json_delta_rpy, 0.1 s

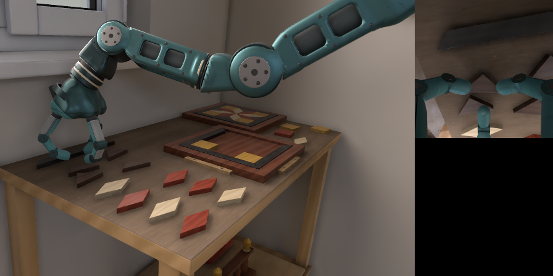R 430 479 26, -1 -1 -100, -15 -99 1, 40, tips 0 -28 137, 24 14 136, -24 14 136. Base. Camera -275 598 308, 83 -47 -30, -47 -88 8

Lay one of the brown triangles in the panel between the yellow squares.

{}
